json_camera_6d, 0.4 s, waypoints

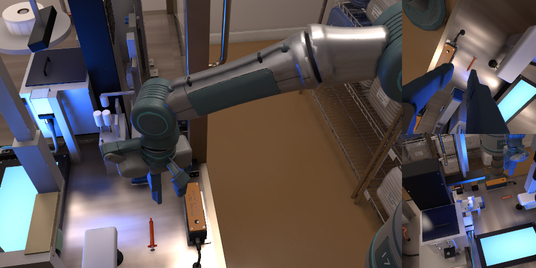R -87 129 764, -6 69 72, -93 22 -30, 33. Camera 848, 0 -68 -73
{"arm": {"position": [-0.087, 0.129, 0.764], "rotation": [0.365, 0.688, -0.627, -0.929, 0.223, -0.296], "gripper": 0.033}}

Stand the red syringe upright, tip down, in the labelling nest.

{"arm": {"position": [-0.138, 0.258, 0.850], "rotation": [0.067, 0.738, -0.671, -0.990, -0.035, -0.137], "gripper": 0.033}}
